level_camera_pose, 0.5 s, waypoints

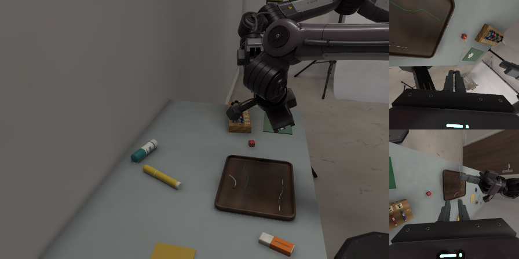R 167 288 854, -1 64 -77, -7 -77 -63, 18. L 212 337 725, 37 72 60, -24 -54 80, 4. Camera 462, 0 44 90, 100 0 0
R542572464499564423493423437018 L553584431537572560476446580004

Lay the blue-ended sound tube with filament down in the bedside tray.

R542572464499564423494423437018 L548587419525587543438481576005
